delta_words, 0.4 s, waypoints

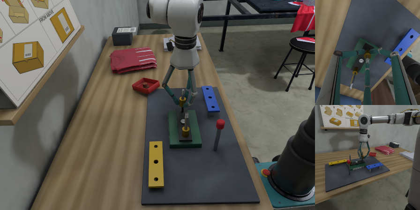R 67 452 552, 0 100 0, 100 0 -1, 17, tips 0 -15 198, 12 7 199, -13 7 198. Camera 542, -2 64 77, 100 4 0

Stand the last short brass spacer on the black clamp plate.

R down 29 tipaway 0 close 15t500505499i491495497m509497497
